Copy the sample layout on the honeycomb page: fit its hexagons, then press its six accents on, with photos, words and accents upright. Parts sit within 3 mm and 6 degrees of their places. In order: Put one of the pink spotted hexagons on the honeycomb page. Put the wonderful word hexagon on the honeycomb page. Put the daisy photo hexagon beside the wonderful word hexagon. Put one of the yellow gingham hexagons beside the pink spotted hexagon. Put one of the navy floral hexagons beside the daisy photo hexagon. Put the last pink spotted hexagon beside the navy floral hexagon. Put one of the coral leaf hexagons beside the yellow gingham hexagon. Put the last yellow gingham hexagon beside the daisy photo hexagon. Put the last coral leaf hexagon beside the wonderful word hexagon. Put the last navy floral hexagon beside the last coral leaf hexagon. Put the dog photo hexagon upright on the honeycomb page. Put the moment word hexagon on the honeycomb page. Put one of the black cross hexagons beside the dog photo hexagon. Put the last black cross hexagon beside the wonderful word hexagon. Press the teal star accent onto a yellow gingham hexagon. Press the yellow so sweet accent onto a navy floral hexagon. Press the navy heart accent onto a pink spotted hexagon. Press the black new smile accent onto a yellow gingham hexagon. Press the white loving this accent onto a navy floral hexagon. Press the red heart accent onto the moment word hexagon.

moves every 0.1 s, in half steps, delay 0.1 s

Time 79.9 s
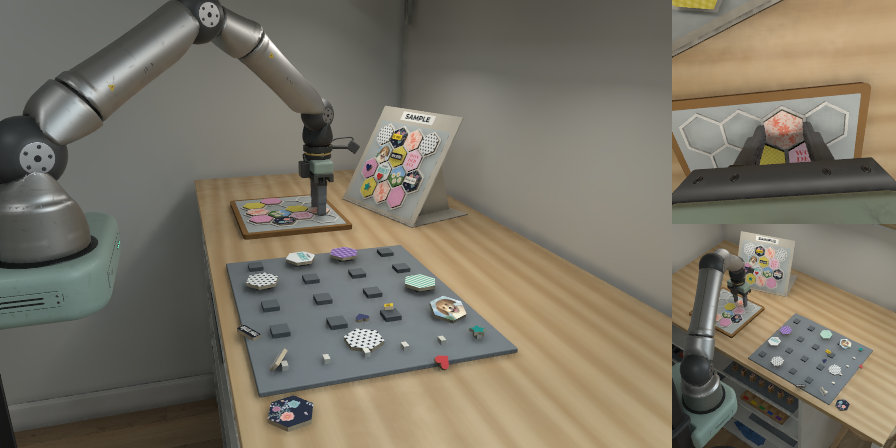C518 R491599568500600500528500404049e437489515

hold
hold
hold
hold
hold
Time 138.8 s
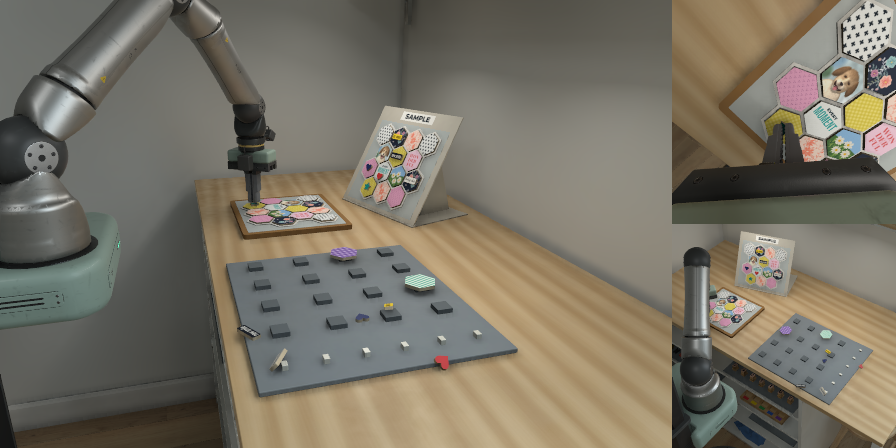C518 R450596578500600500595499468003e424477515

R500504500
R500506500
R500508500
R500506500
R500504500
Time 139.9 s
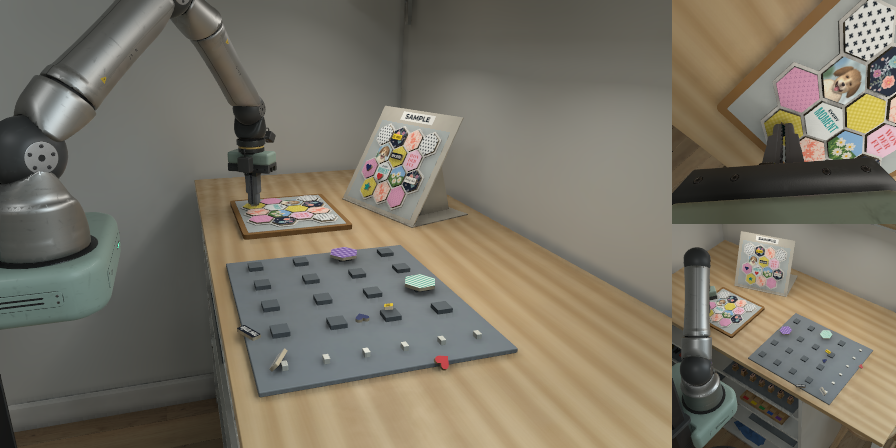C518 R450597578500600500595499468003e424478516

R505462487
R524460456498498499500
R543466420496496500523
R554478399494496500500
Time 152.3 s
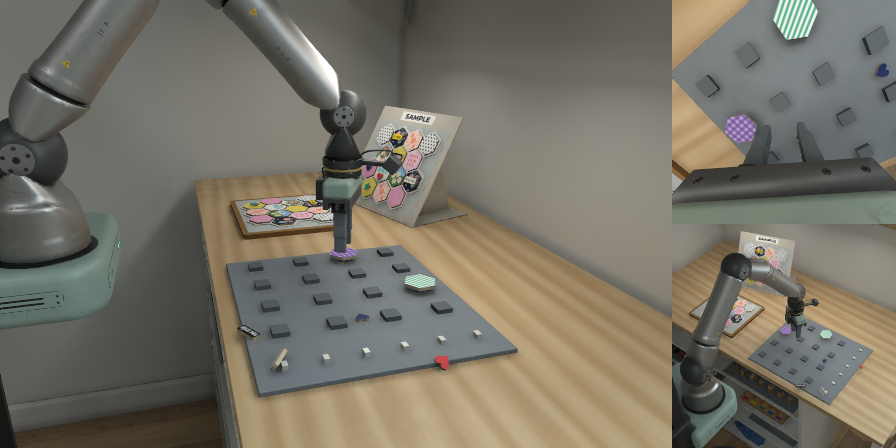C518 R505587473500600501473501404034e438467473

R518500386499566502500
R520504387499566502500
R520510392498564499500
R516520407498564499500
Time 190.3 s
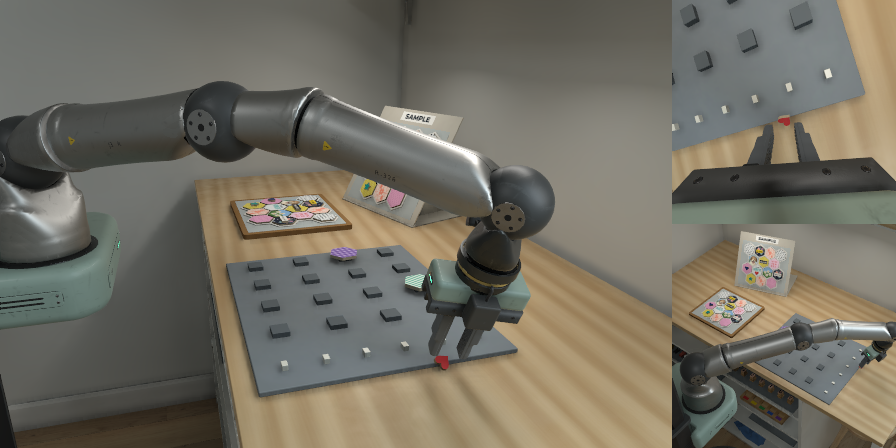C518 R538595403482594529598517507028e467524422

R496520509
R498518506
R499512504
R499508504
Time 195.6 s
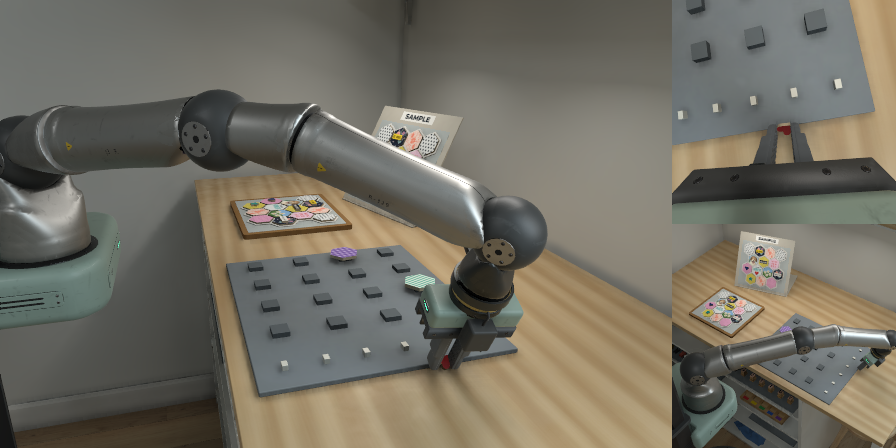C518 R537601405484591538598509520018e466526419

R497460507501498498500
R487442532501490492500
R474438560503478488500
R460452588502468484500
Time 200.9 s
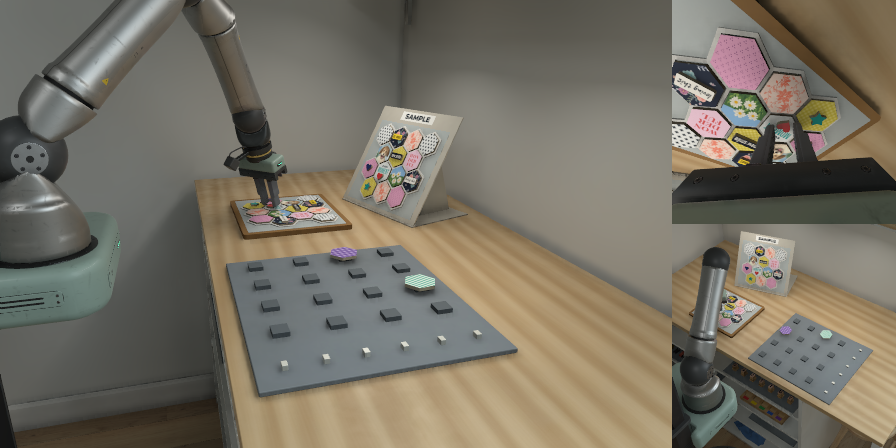C518 R461595574513597521414500552024e435474500

R496500499474500516500
R496502500474500516500
R496502500480500513500
hold
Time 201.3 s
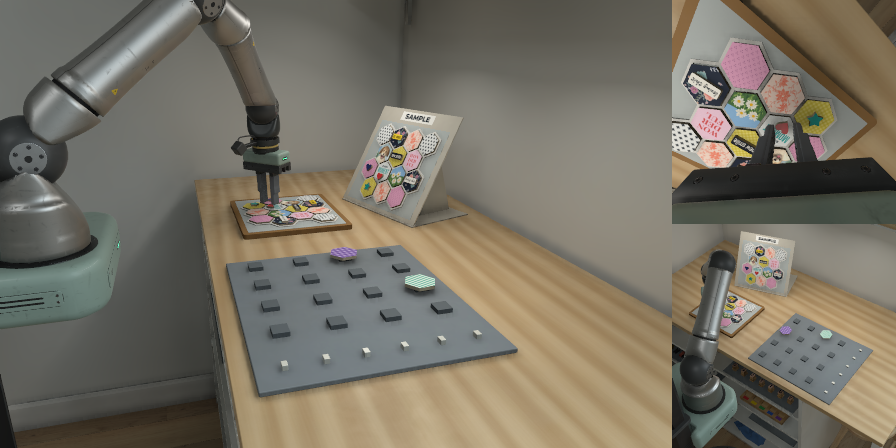C518 R460595574502600502414500552024e441481502

hold
hold
R502500501500500500483
hold
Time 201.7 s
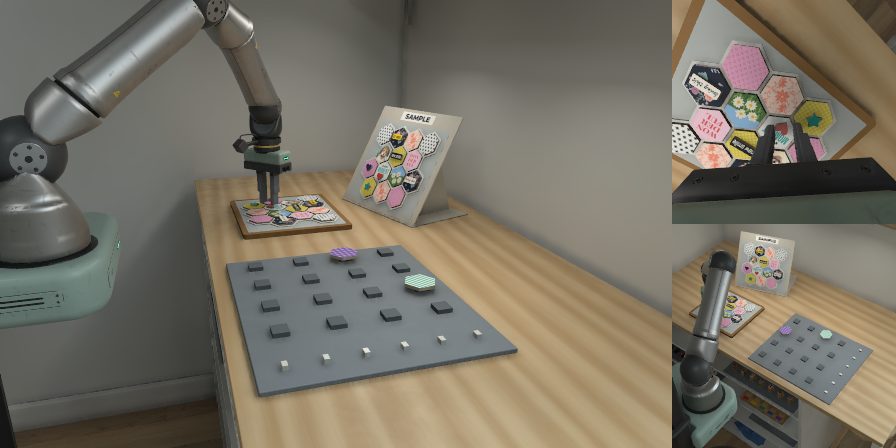C518 R460595574500600500414500552022e442483503

hold
hold
R500502500
R500508500
R501512498
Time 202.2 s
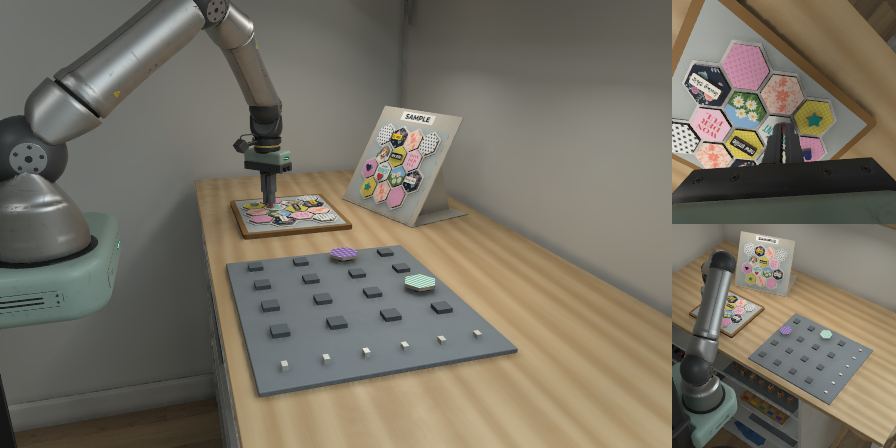C518 R460595574500600500414500552004e442483503

R501510498
R500506500
R500506500
hold
hold
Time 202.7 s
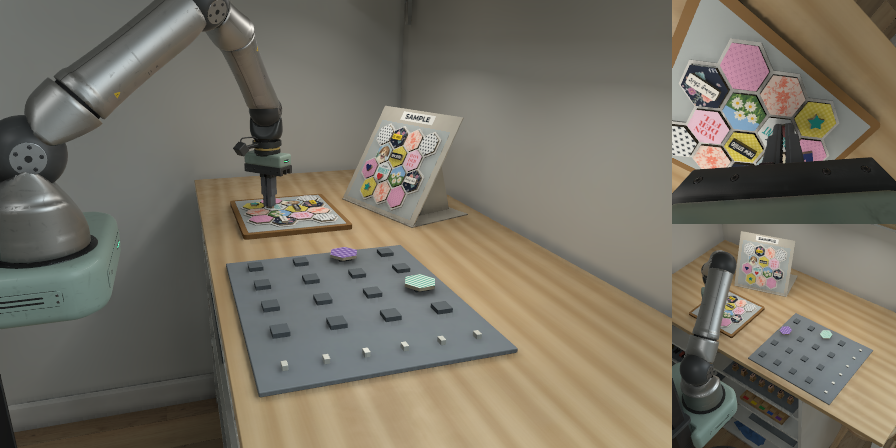C518 R460597574500600500414500552004e442483504

hold
R500500500
R500492500
R500478500
R500464500
R500440500
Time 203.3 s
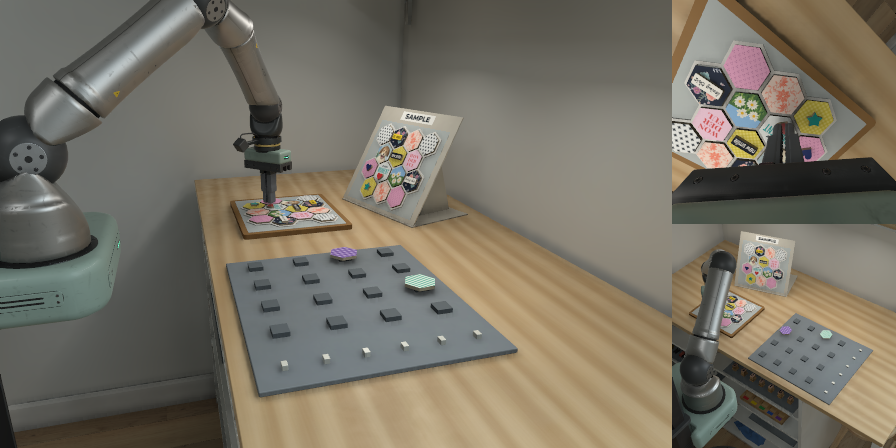C518 R460594574500600500414500552004e442482503

R502416501500500500540
R512402498500500500540
R523402496500500500540
R539432494500498500540
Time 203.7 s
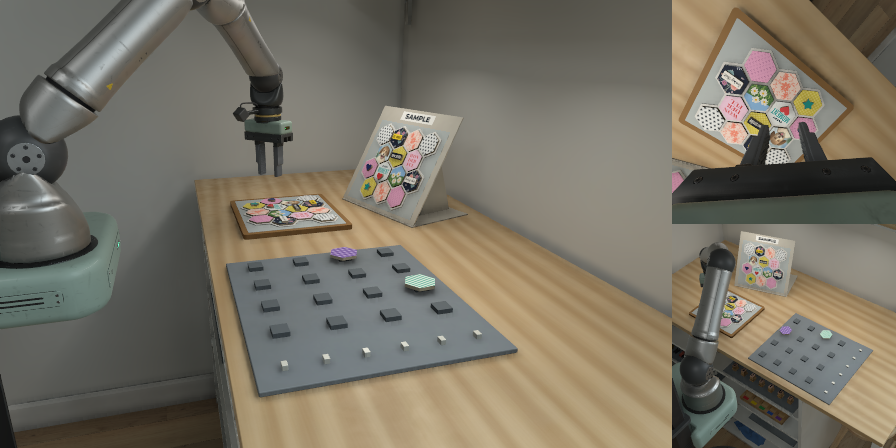C518 R462575573500600500414500552044e438475497

R551466492499498502540
R545490495499500502534
R530498495
R514500497
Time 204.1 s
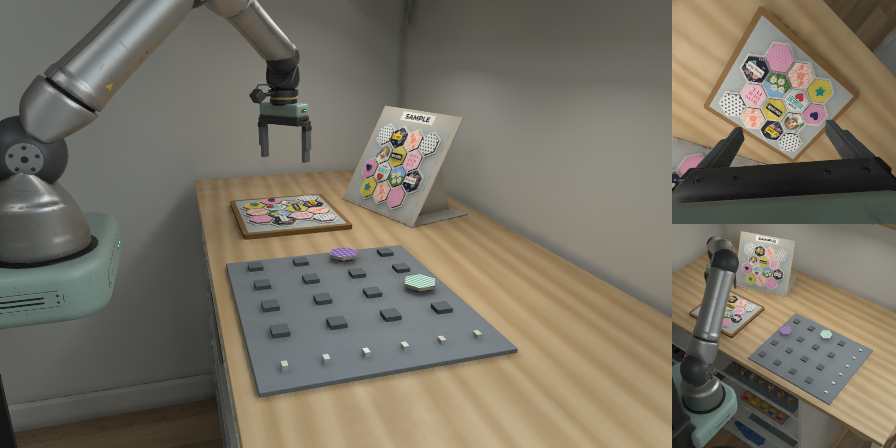C518 R472567572500600500414500551110e440475494

hold
hold
hold
hold
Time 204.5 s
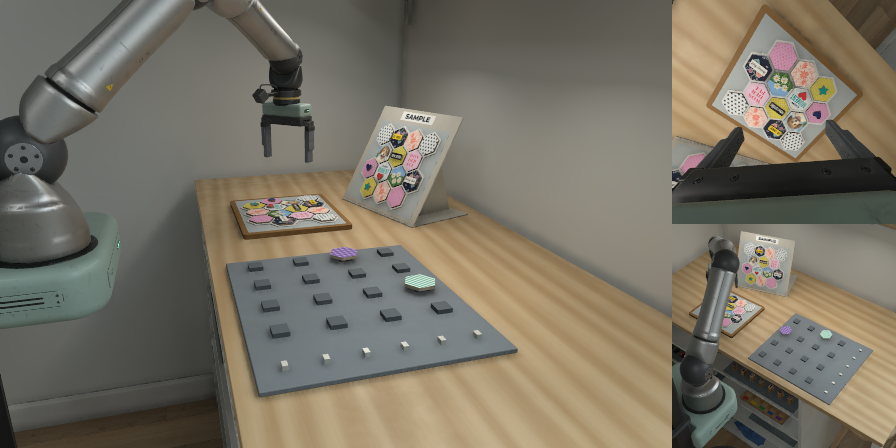C518 R472567572500600500414500551110e440475494

hold
hold
hold
hold
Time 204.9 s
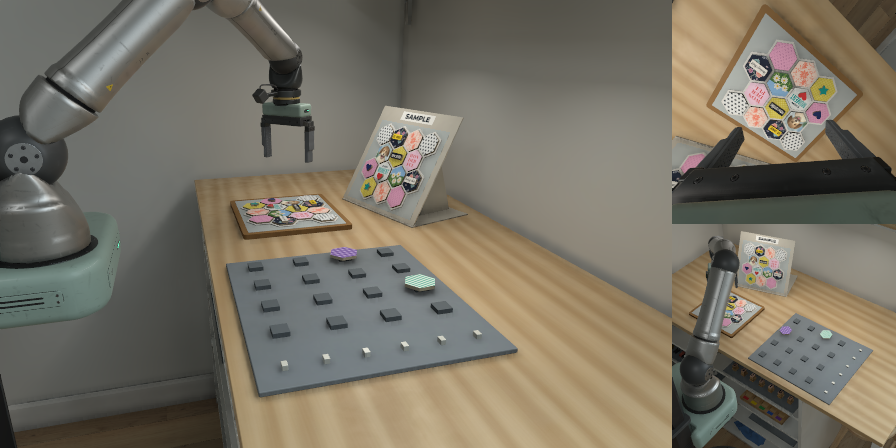C518 R472567572500600500414500551110e440475494

hold
hold
hold
hold
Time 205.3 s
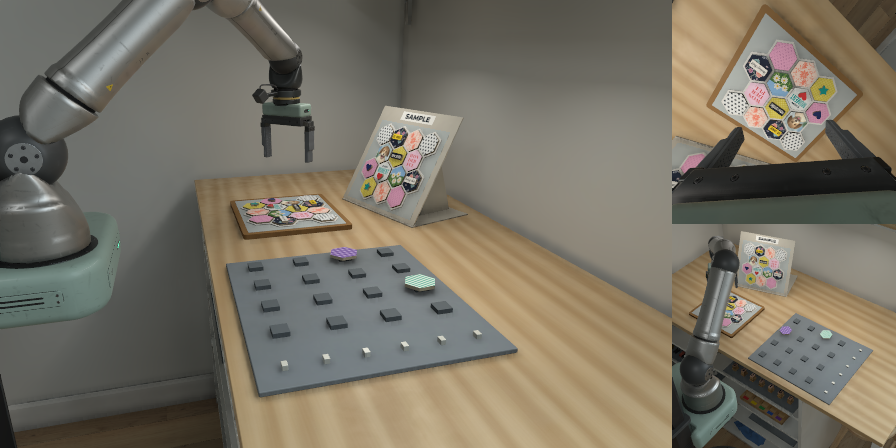C518 R472567572500600500414500551110e440475494

done
